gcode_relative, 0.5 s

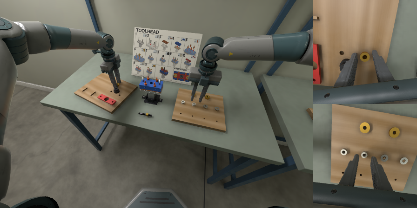R 587 -190 925, 0 0 -100, -23 -97 0, 30. L 738 269 886, 0 0 -100, 97 -23 0, 38. Base. Head 2 49. Camera 135 3 1399, 65 2 -76, 3 -100 0

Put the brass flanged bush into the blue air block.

T2 G91 G1 X0.6 Y0.0 Z9.8 A0.0 B0.0 C0.0 S0.0
